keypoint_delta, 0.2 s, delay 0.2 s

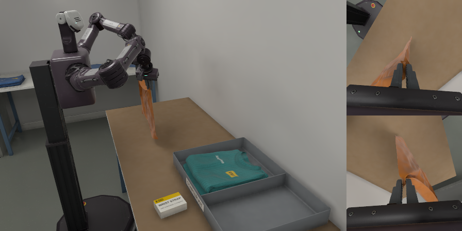R -151 465 1455, 3 90 44, -97 -7 22, 8. L -238 463 1727, 0 100 0, 62 0 78, 7. Base. Camera 1645, -2 40 92, 100 5 0

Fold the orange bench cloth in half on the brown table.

R498500499496500502505501500 L497502499504500504498500497 B500500500
